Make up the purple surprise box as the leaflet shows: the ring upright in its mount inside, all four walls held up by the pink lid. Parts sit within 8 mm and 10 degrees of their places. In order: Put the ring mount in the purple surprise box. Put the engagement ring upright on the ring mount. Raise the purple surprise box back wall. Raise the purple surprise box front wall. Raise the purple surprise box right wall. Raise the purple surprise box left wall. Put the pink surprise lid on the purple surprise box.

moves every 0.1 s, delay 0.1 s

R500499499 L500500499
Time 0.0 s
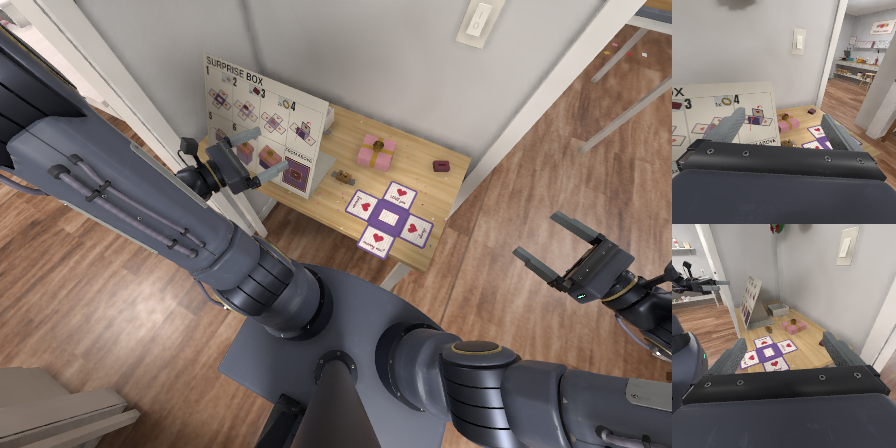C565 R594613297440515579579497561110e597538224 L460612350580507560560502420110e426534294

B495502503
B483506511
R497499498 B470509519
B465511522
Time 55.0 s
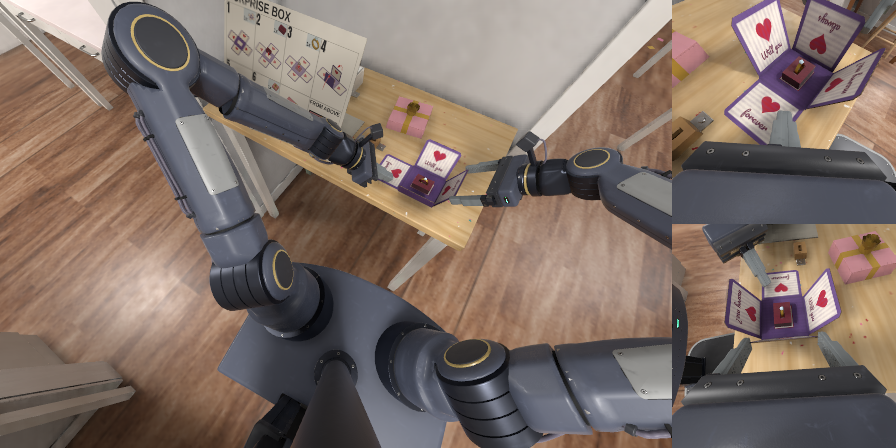C565 R572630336441571539555500584096e612552244 L534643351575567501501501400000e436551331

L498492504504509514540
L497496505504509514540
L496498507504509515540
L497499507504509515540
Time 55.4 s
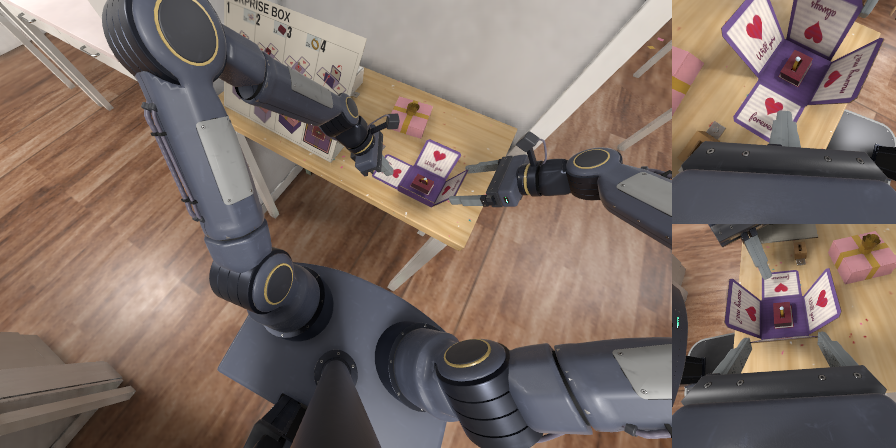C565 R572630336441571539555500584096e612552244 L533640353559580496487505401000e451540322

L497499507504510515540
L496498507504510515540
L496498507504510514540
L497498506505510514540
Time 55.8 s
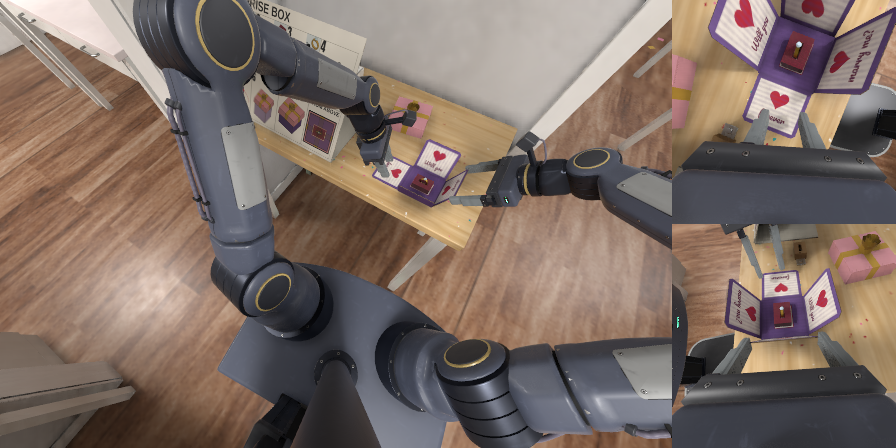C565 R572630336441571539555500584096e611552244 L531640356539592494471506405049e461537319

L497498507505510515540
L496498507504509515539
L496498508504509514500
L497498507504509513500
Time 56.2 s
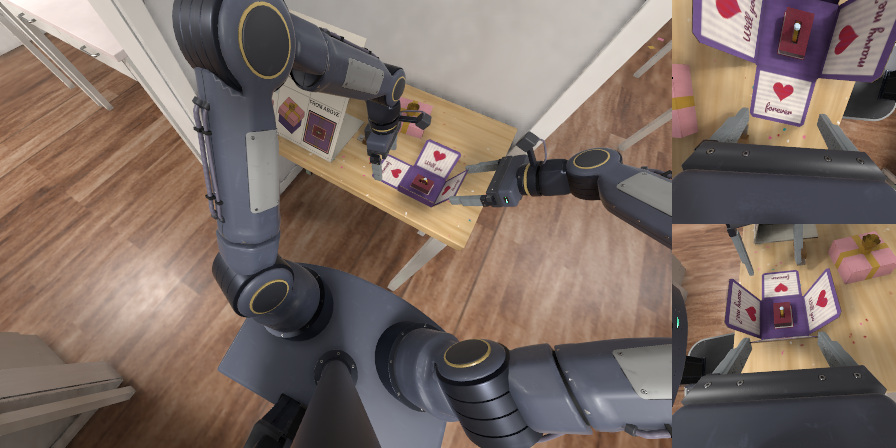C565 R572630336441571539555500584096e611552244 L530639359520598496458505410100e471537318

L497497506503507511500
L498498504502505508500
L498499502501503504500
L498499501501502503500
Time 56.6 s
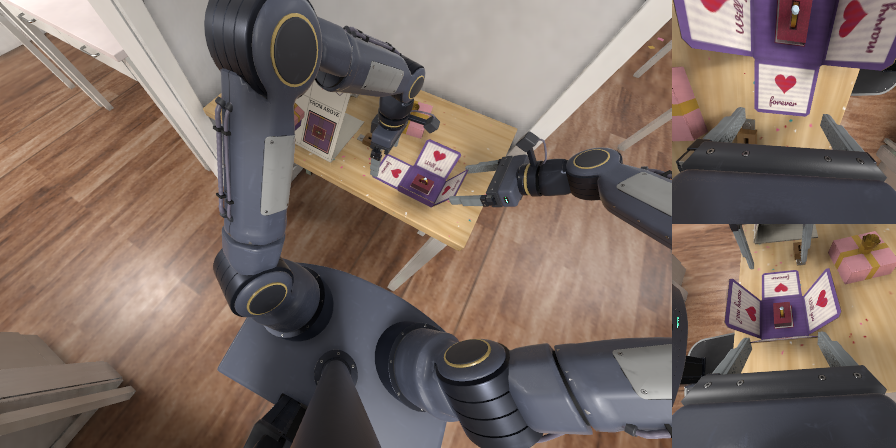C565 R572630336441571539555500584096e611552244 L529639362503600499447501415110e478539318

L498499501501502502500
hold
hold
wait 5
R499501499500500500504 L500511499
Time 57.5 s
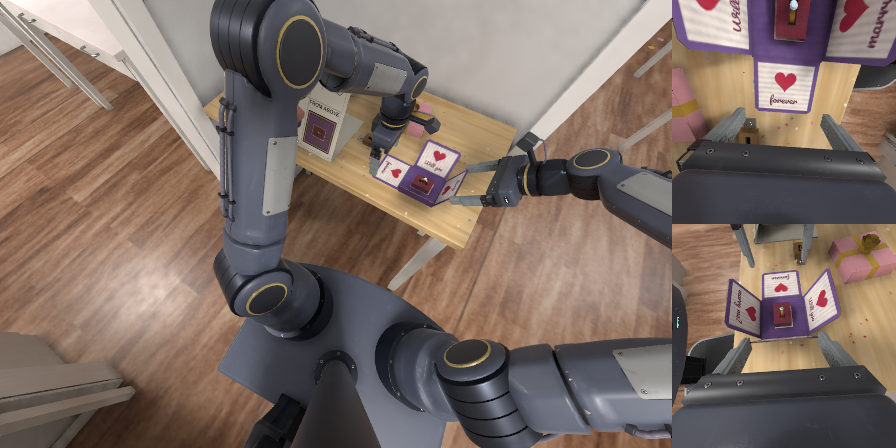C565 R572630336441571539555500584096e611552244 L529638363500600500445500416110e479539318

L499523499500499500500e507509510
L499523500e506509510
R499501499 L499515500
L499507499
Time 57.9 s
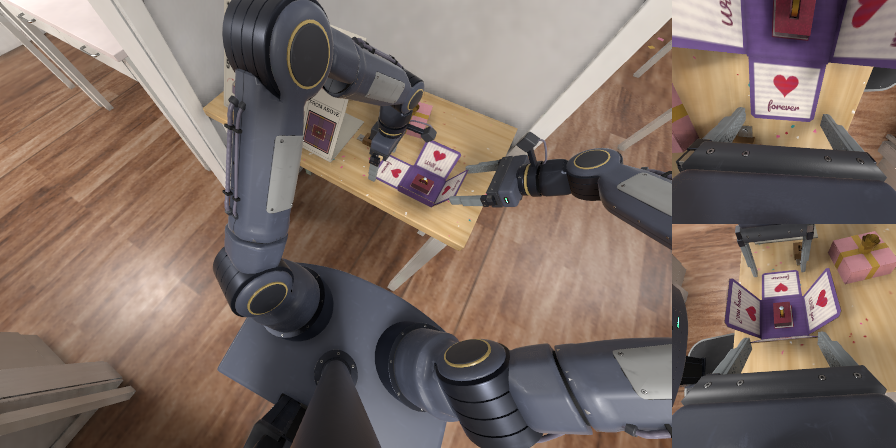C565 R572630336441570539555500584096e611552244 L529646363500600500446500416110e481541320

hold
hold
L498503499500500500494
hold
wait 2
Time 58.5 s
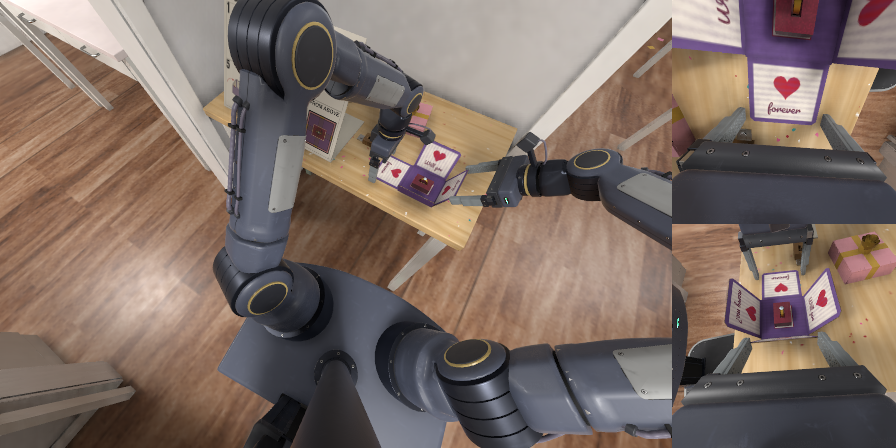C565 R572630336441570539555500584096e612552244 L529647363500600500446500416109e481542321

R499501500 L499503499500500500494
hold
L499503499500500500494
hold
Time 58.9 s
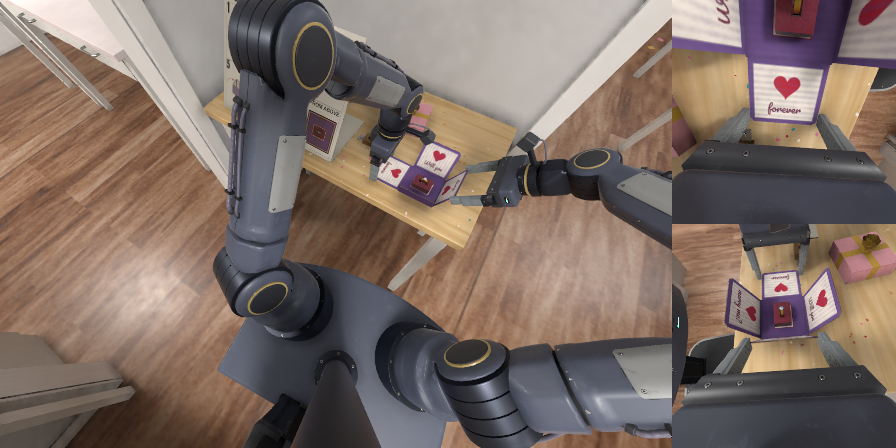C565 R572630336441570539554500584096e612552244 L529647363500600500446500416097e482542321

hold
hold
L499501499501500501494
L499498499502500504500
L499494499504500507500
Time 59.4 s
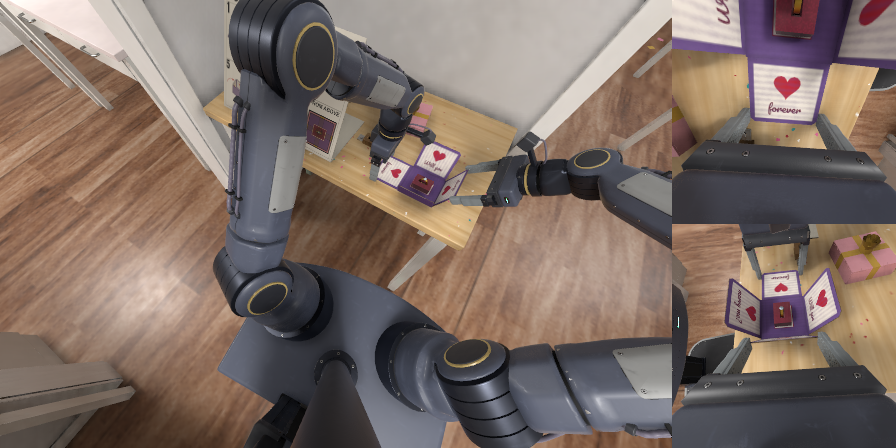C565 R572630336440570539554500584096e612552244 L529647363499600501446500416096e482542321

L500491499506500510500
L500490499507500511500
L501490498507500510500
L501492498506500509500
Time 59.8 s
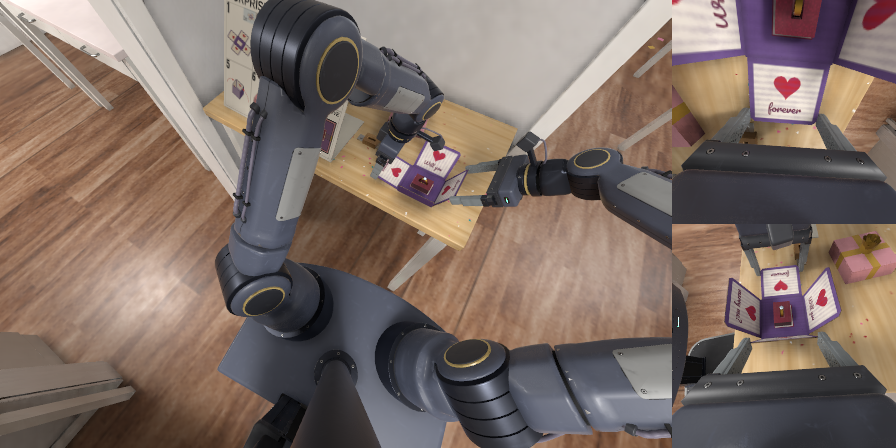C565 R572630336441571539554500584096e612552244 L529643363484598510446500416096e488541316

L501494498504500506500
R499501500500500500500 L500498499501500501500
L499503500496501494500
L499508500492501488500
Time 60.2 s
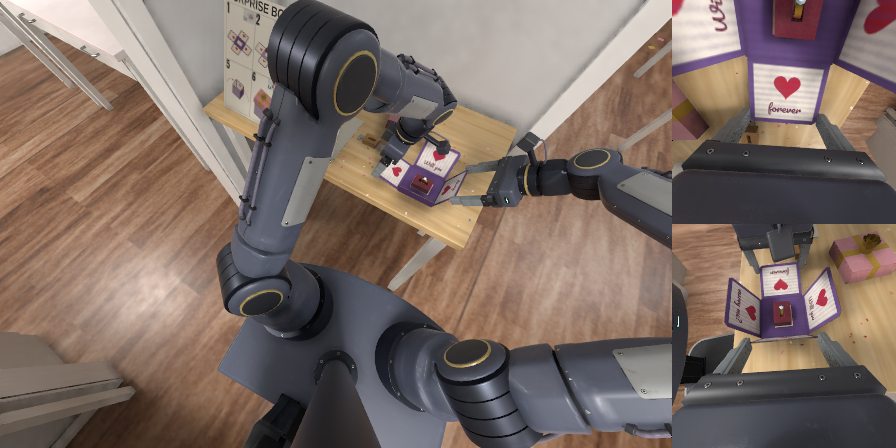C565 R572630336440571539554500584096e612552244 L529642362477596515446500416096e493541313

L498511500491500486500
L498509499493500488510
L499503499496500494508
hold
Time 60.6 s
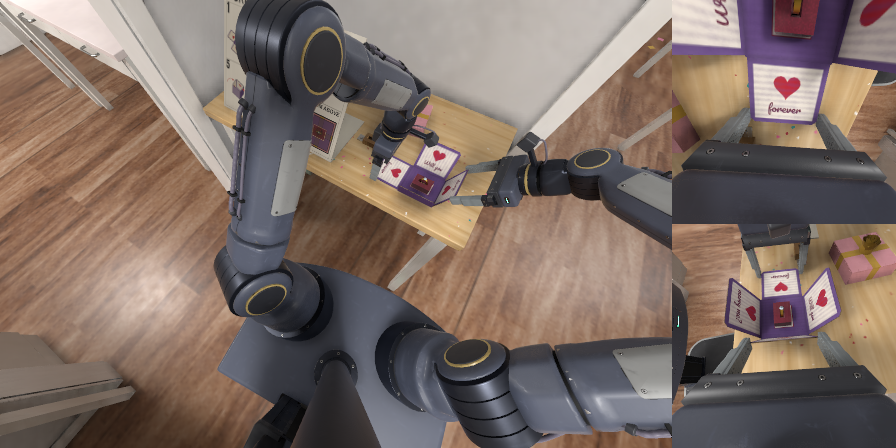C565 R572630336440570539554500584096e612552244 L529646363496600503446500416096e484541319

R499501499
hold
hold
L498501500500500499500
L497502501498500497500
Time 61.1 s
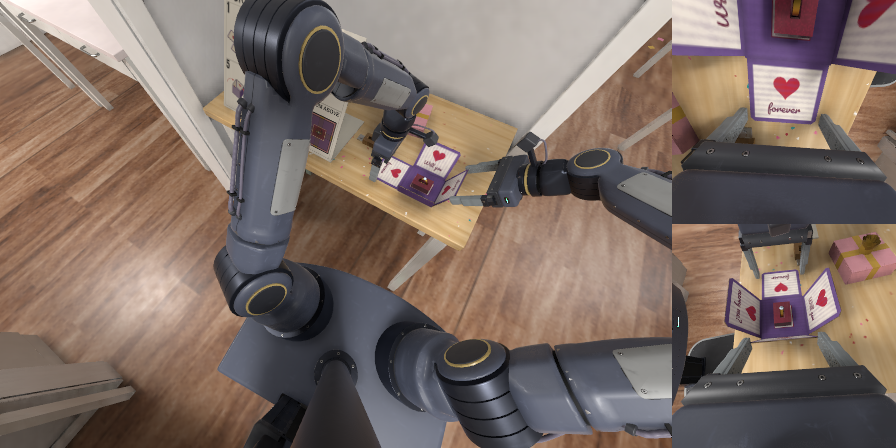C565 R572630336440570539554500584096e612552244 L529646363496600502446500416104e483541319

L496503502498500496500
L498503501
L499503499
L499503499500500500500
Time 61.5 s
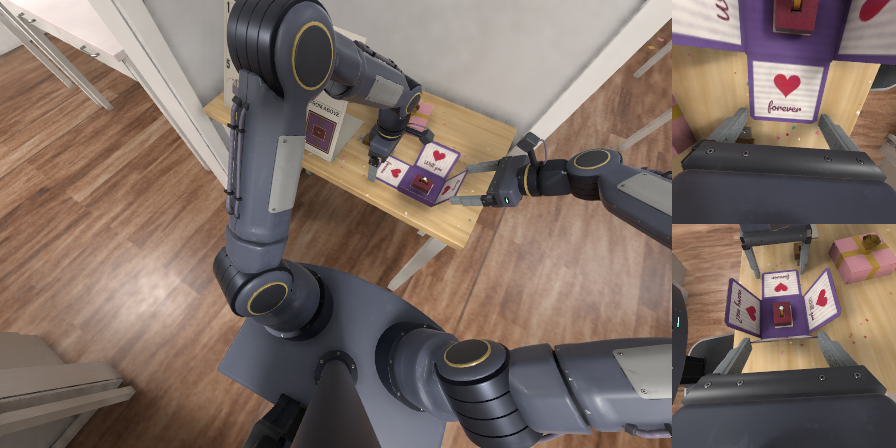C565 R572630336440570539554500584096e612552244 L528647363500600500446500416104e481542321

L499503499500500500494
hold
hold
hold
L499503500500500500494
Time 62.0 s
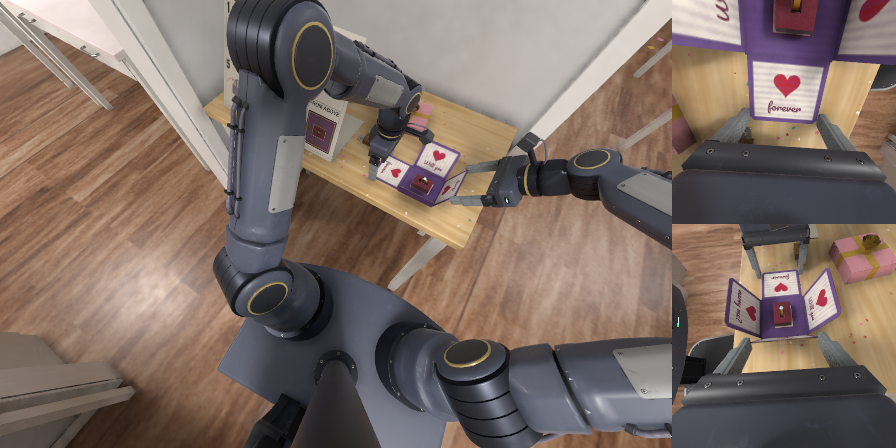C565 R572630336440570539554500584096e612552244 L529647363500600500446500416097e481542321

L498503499500500500500
hold
hold
L499499500501500502500
L499495500503500505508
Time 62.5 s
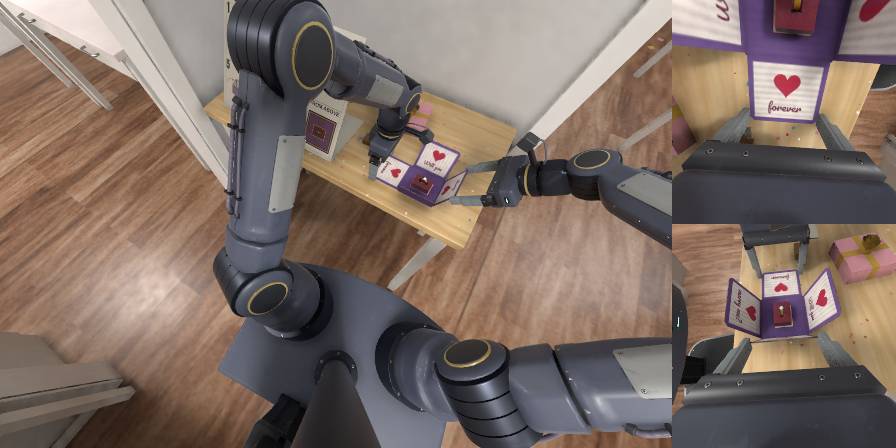C565 R572630336440570539554500584096e612552244 L528647363500600500446500416096e481542321

L499492499505500508500
L500491499506500509500
L500491498507500510500
L501490498507500511500
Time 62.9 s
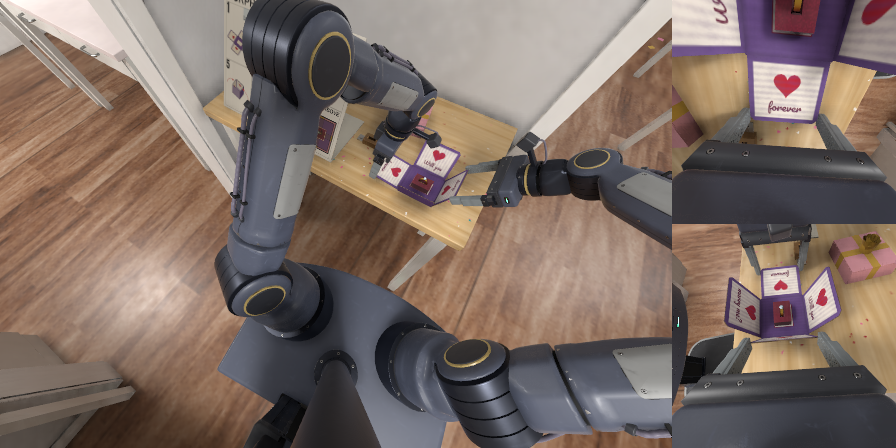C565 R572630336441571539554500584096e612552244 L528644363487599508446500416096e486541317

L502490498507500511500
L502491498507500511500
L503491497507500510500
L504491496506500509500
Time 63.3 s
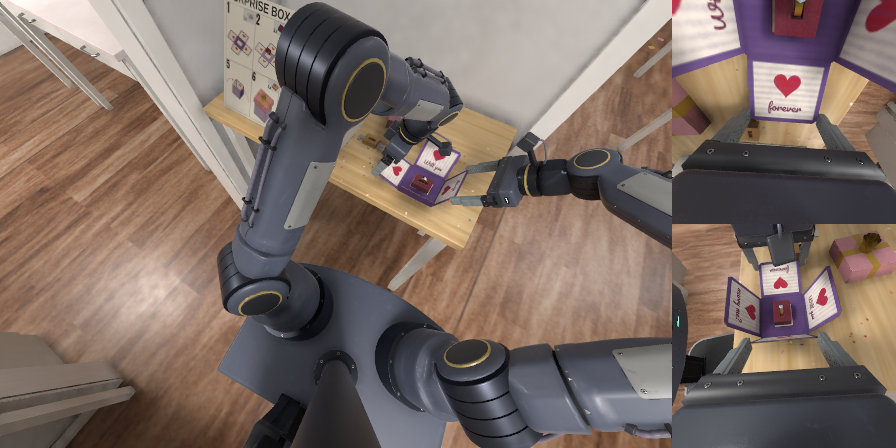C565 R572630336441571539554500584096e612552244 L529640363470593519446500416096e495541311

L505491496505500507500
L505491496504501505500
L506490495
L507490494
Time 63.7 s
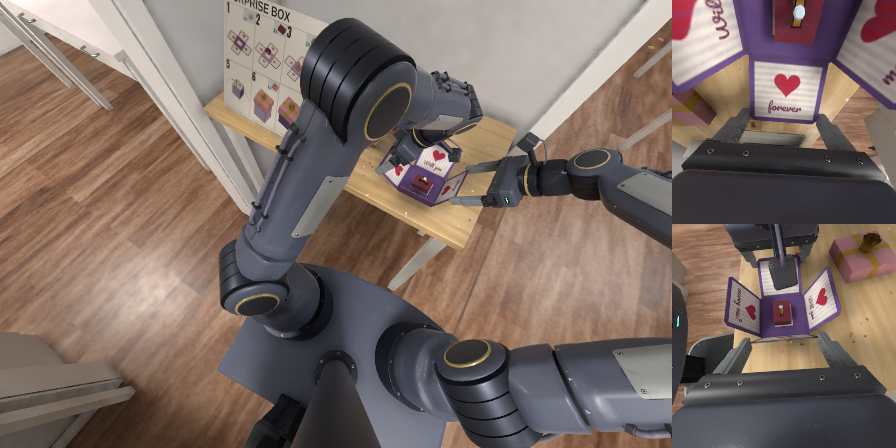C565 R572630336441571539554500584096e611552244 L531636361460588525446500416097e501543306

L508490494498501497508
L509491494496500495500
L510492493495500492500
L510492492495500490500
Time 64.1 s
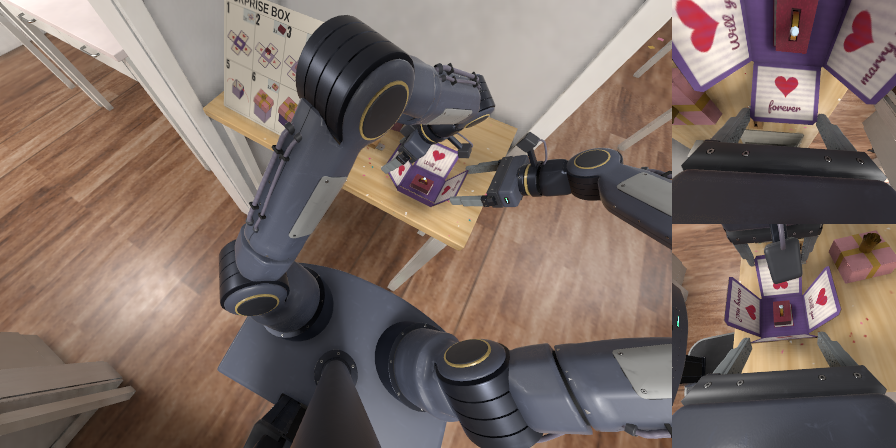C565 R572630336441571539554500584096e612552244 L535632359464591522446499416097e500542306

L512493491494501488500
L512494491493501488500
L513496491492500487500
L514497490491500486500
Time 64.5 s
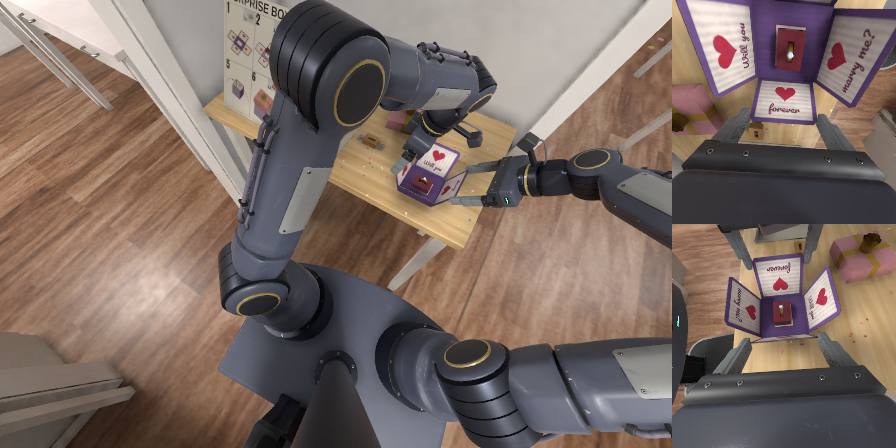C565 R572630336441571539554500584096e612552244 L539629356478596514446500416097e494539307

L514499490491501486500
L514501489491501486500
L515503489491500485500
L514504489490500485500e484503516
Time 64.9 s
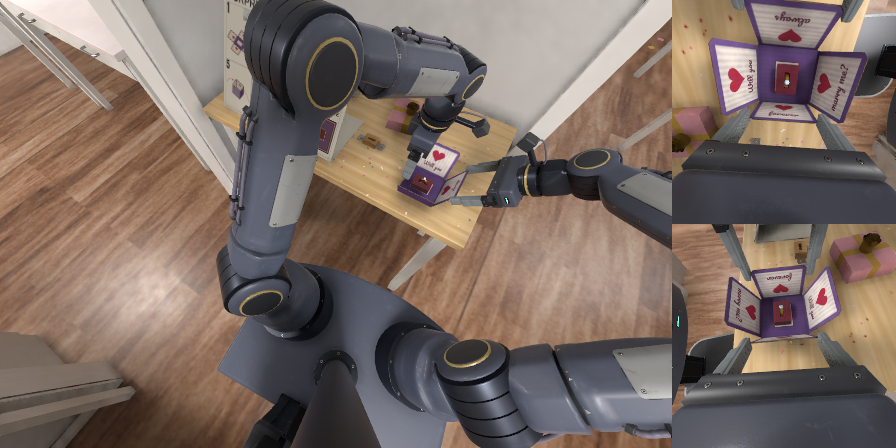C565 R572630336441571539554500584096e612552244 L546629352498600501446500416097e488538311

L512505491490500485500
L511506492491500486500
L509506493492500487500
L507506494493499488500
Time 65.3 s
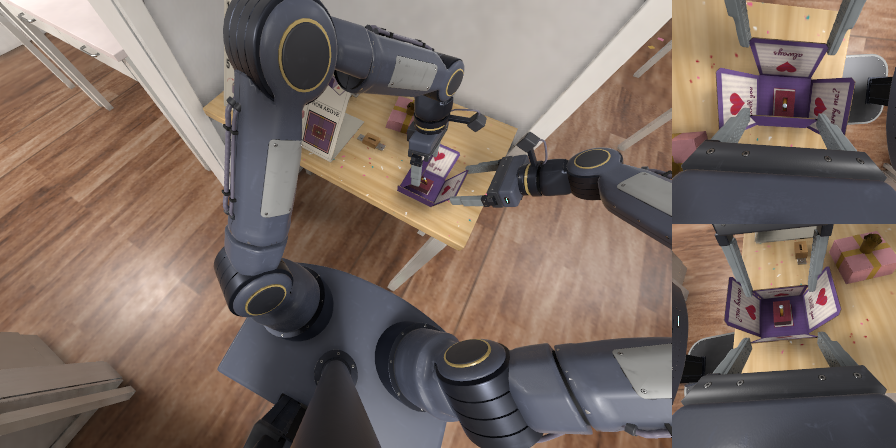C565 R572630336440571538554500584096e612552244 L553631347522597486445500416097e482539317

L505505496493499490500
L503503497494500492500
L502503497496500494500
L501502498498499496500
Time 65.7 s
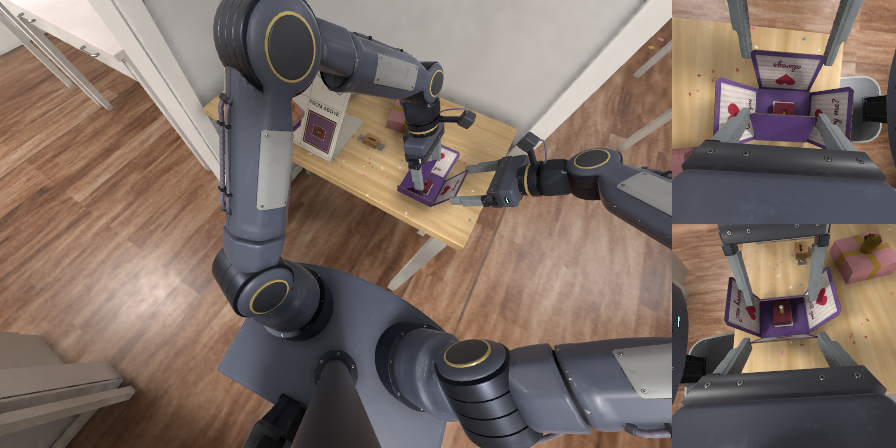C565 R572630336440571538554500584096e612552244 L556633346535591477446500416097e477541322

L500501499499499497500
hold
L499500499500500500500
hold
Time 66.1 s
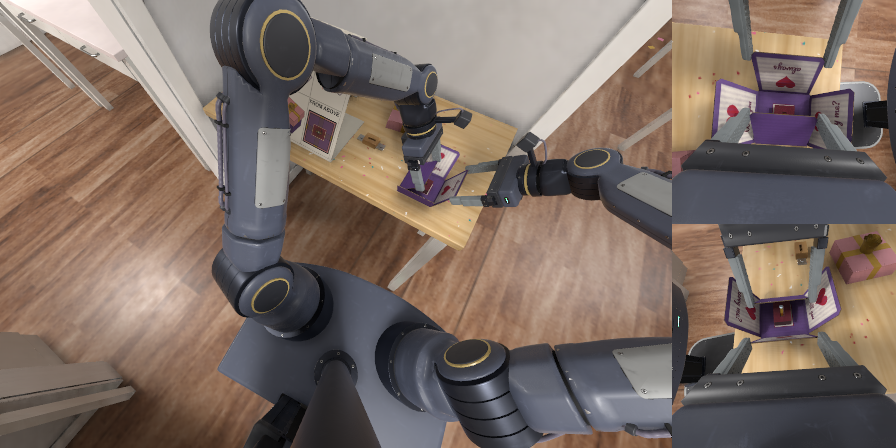C565 R572630336440570538554500584096e612552244 L556633345539589476446500416096e476542323

L499500499500500500510
hold
hold
hold
R499500500500501500514 L499497500
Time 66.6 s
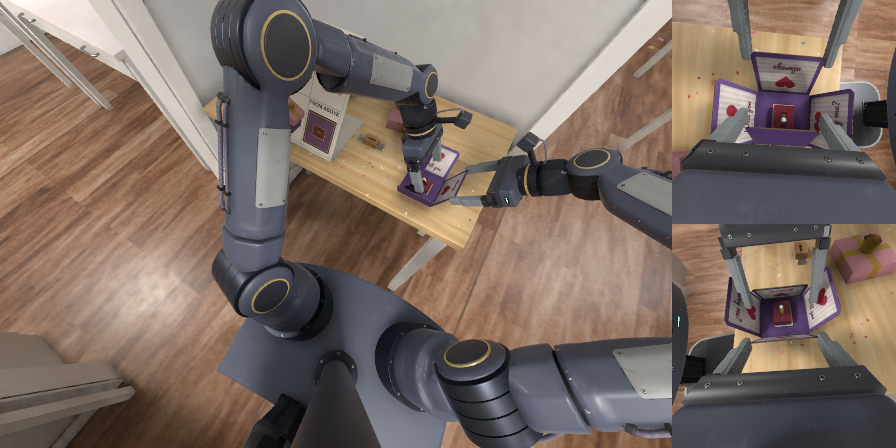C565 R572630336440570538554500584096e612552244 L556634345538589476446500416103e476542323

L500485500500498498500
R499500499500500499500 L500472500499495496500
L494470498499491493500
L487475496498487490500
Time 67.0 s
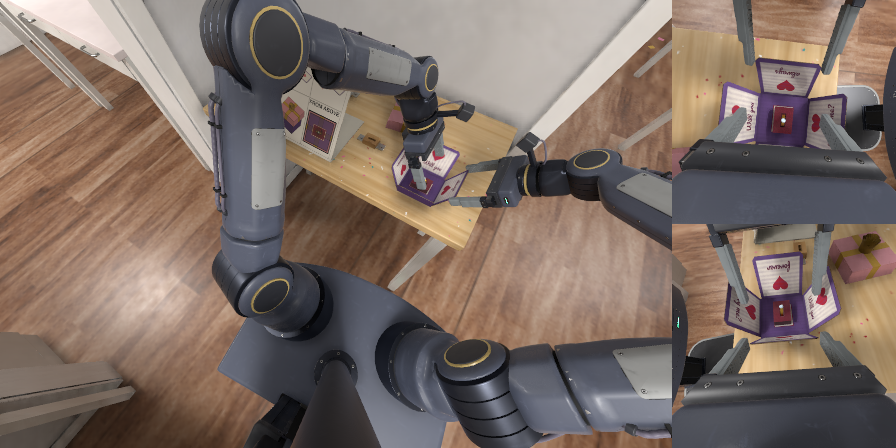C565 R572630336441571539554500584109e612552244 L556628345542588476449501414106e473540321

L482483495498486489500
R499497500 L480490495498486489500
R500486500500501500500 L479493494498486489500
R499473503500503501494 L479493494498486489500
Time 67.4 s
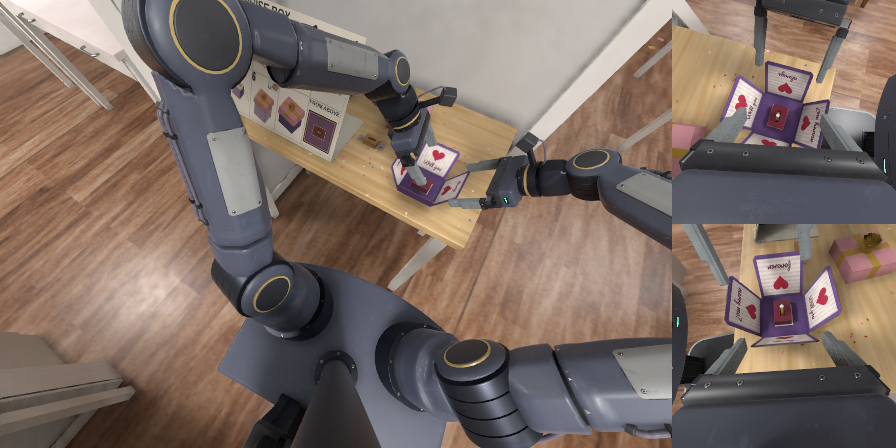C565 R572630336441571539554500584110e611552244 L550620344559580484468505405106e459534314

R495472518501507501500 L479492494498486489500
R491480534501509501500 L479493495498486489500
R489492545501510501500 L479493496498486489500
R489502549502511501500 L479493496498486489500
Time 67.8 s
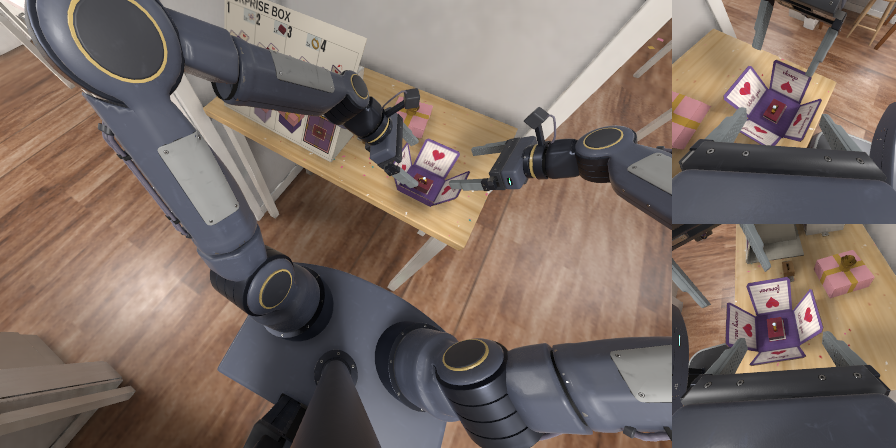C565 R570620344444570544562500579108e608548246 L541617342573568497490506401106e445532306

R488506551502511501494 L479493495498486489500
R488506552502511501500 L480493495498487490500
R488506552502512501494e489512540 L483494496498489492500
R488506552502512501500 L488495497499492494500
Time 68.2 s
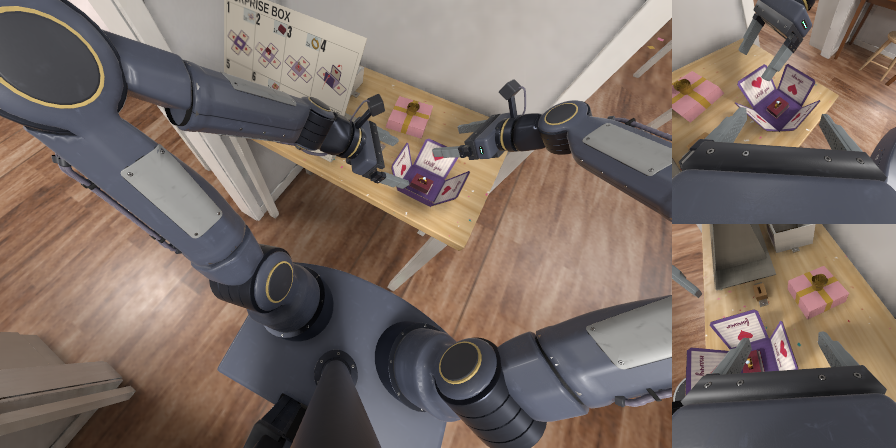C565 R565621366450568554573500568098e605552262 L532614340582556511512503401106e437531296

R489506551502511501494 L492497498500495496500
R489506549502511500500 L495498499500497497500
R490506546502511500494
R491504540502509501500 L499499499
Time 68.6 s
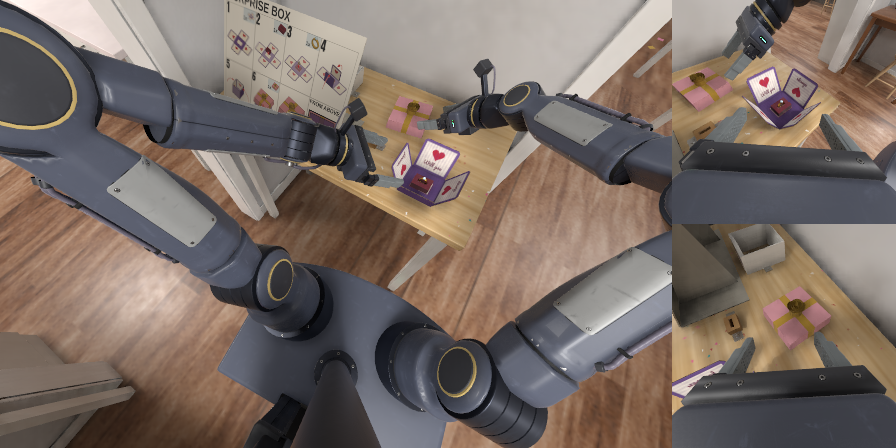C565 R560624388459566563583500555086e597557279 L528613339585550518521501402106e435530291

R494503529502507501494
R497502517501504500500
R499500508501502500496
hold
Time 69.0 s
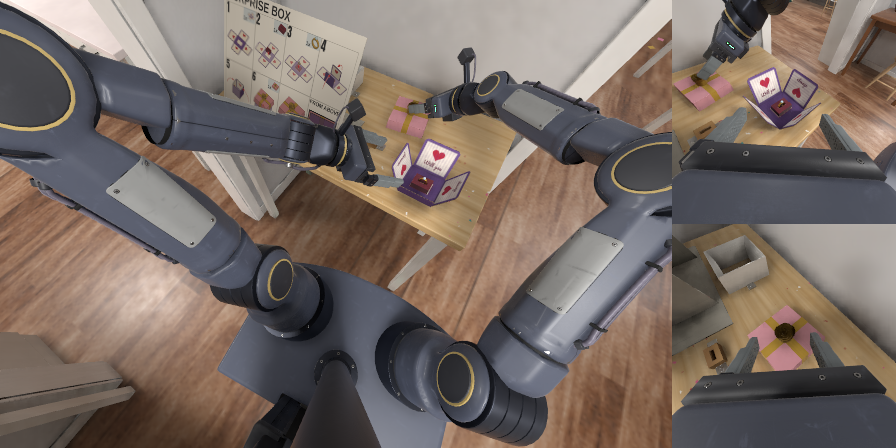C565 R557626402464565567588500547074e589560289 L527613339585550519521500402106e435530290

hold
hold
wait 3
R496507505
R492515512
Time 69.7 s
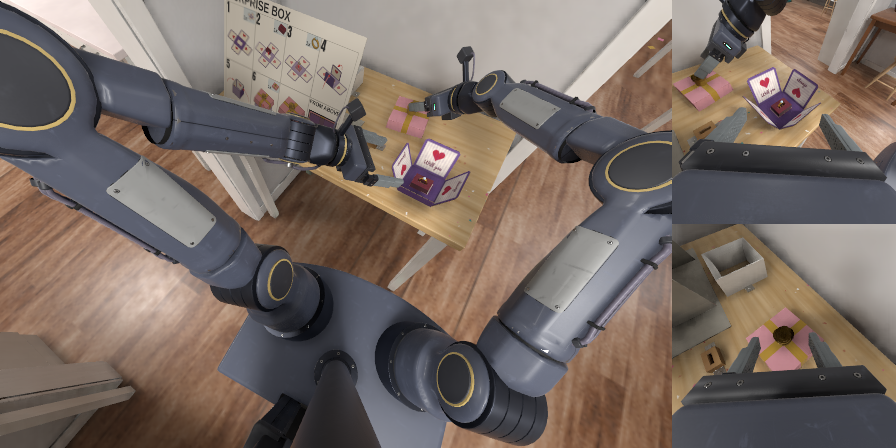C565 R557626402465564568589500546070e589561289 L528613339585550518521500402106e435530290

R490518514
R492516511
R494513508
R496510506
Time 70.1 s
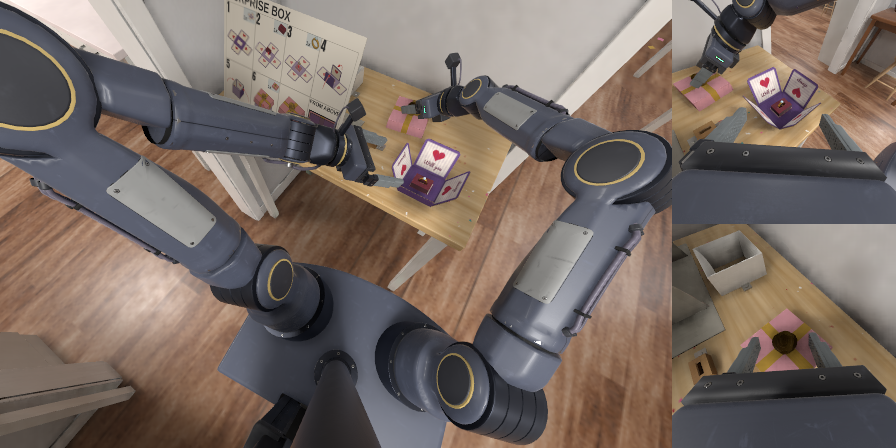C565 R554633408465564568589500546070e586567295 L528613339585550518521500402106e435530290

R498505503
hold
hold
R500498499500499500460
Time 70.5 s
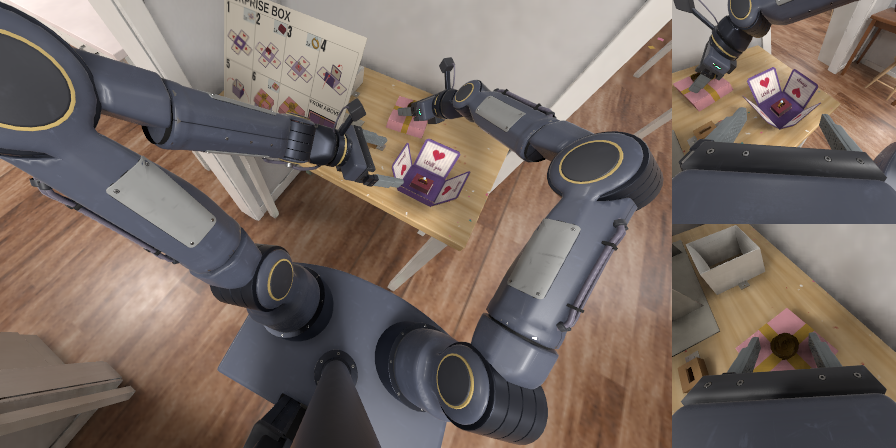C565 R553636410465564568589500546070e585569298 L528613339585550518521500402106e435530290

R500499499500499500460
R500499499500500500460
R500499499
R500499499500500500460
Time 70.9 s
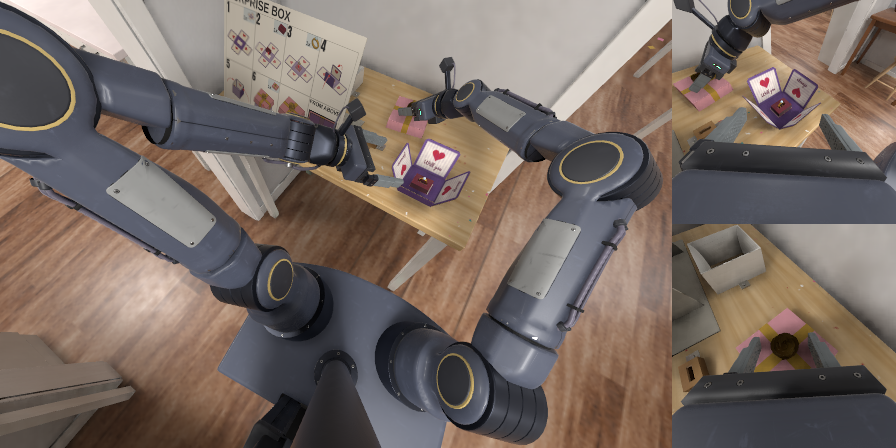C565 R553636410464564568588500547060e585569298 L528613339585550518521500402106e435530290

R500499499500500500460
R500499499500500500490
R500499499500500500490
R500499499500500500490
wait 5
R500484499 L500504499500500500497
